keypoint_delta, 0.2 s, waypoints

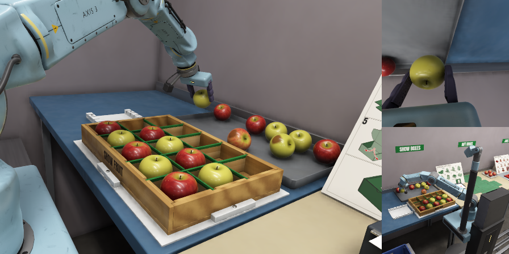R 26 195 986, 29 88 37, -81 2 58, 64. Base. Camera 299, 2 30 95, 100 -8 0

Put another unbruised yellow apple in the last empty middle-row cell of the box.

R479485466482510496482510480 B500500500
